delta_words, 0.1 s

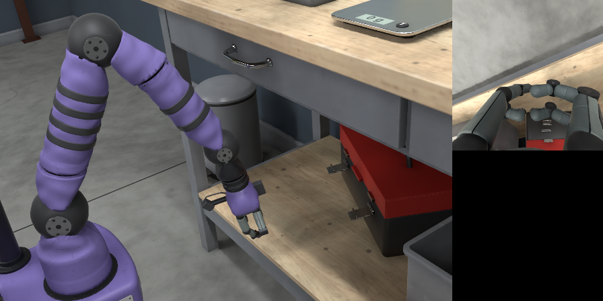R -24 788 994, 21 98 6, -13 -3 99, 0, tips 0 0 147, 18 11 108, -18 11 108, -18 -11 108. Camera 1176, -6 49 87, 99 12 0

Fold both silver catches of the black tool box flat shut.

R right 16 down 8 away 14 tipaway 3 cw 8 tipright 4t500500500i500500500m500500500r500500500
